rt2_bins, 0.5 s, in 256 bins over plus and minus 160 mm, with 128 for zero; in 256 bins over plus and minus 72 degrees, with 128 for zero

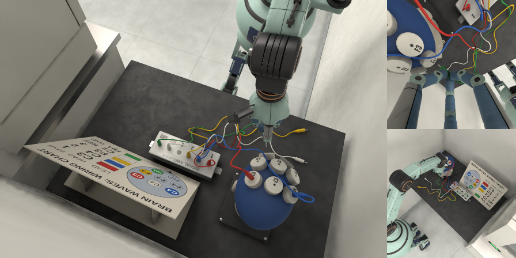R 572 100 249, 3 20 -98, -96 -28 -9, 7, tips 0 -18 147, 8 1 144, -8 1 144. Base. Camera 897 37 839, -39 -17 -91, -39 92 -1

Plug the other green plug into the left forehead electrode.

0 131 129 127 130 123 127 247 128 128 128 128 128 128 128 128 128 128 128 128
